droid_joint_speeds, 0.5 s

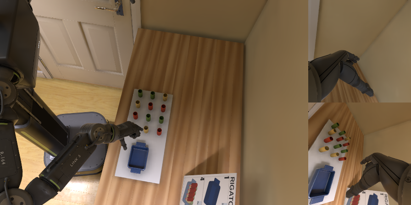R joints 53 81 -80 133 26 -44 22, 442 -277 219, 35 -31 -88, 70 71 3, 58, tips 13 -9 104, 13 86 105, 5 37 63, -8 34 55, -18 32 50. L joints 138 50 -120 138 -133 75 6, 505 135 530, 74 -57 -34, -54 -82 19, 81, tips 13 10 103, 18 -89 104, 3 -89 105, -11 -90 102, -24 -88 86. Torso joints 926. Camera 476 -567 1165, 6 42 -91, 100 -9 2

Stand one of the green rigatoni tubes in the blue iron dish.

[-0.03, -0.71, -0.10, -0.32, -0.33, -0.39, 0.21, 0.64, 0.001, 0.040, -0.001, 0.001, -0.044, -0.001, 0.001, 0.001, -0.004, 0.000, 0.000, -0.002, 0.000, 0.001, -0.003, 0.00, 0.00, 0.00, 0.00, 0.00, 0.00, 0.00, 0.00, 0.000, 0.000, 0.000, 0.000, 0.000, 0.000, 0.000, 0.000, 0.000, 0.000, 0.000, 0.000, 0.000, 0.000, 0.000, -0.001]
